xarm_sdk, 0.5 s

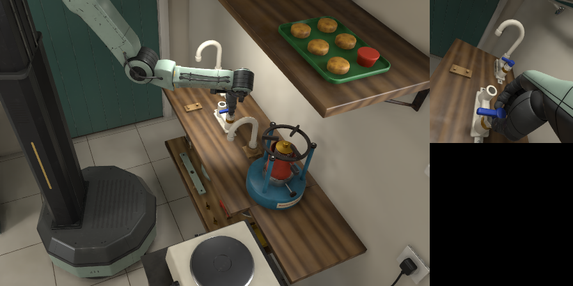R 621 -10 875, 1 0 -100, 11 99 0, 16, tips 20 39 148, 30 75 149, 7 75 149, -14 52 67. Base. Camera 396 -1163 1899, 10 68 -72, 99 -9 5
arm.set_servo_cartesian([621.4, -10.2, 874.8, -179.8, 0.4, 173.8])
arm.set_gripper_position(121)
arm.move_thumb(20.1, 39.4, 148.2)
arm.move_index(30.3, 74.7, 149.5)
arm.move_middle(7.4, 75.0, 149.0)
arm.move_ring(-13.5, 51.5, 67.2)
base.move(0.0, 0.0, 0.0)

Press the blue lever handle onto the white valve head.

arm.set_servo_cartesian([621.1, -10.2, 870.5, -179.8, 0.4, 173.8])
arm.set_gripper_position(9)
arm.move_thumb(21.5, 57.9, 142.3)
arm.move_index(28.9, 65.9, 146.7)
arm.move_middle(7.3, 66.3, 145.8)
arm.move_ring(-13.5, 51.5, 67.1)
base.move(0.1, 0.0, 0.0)
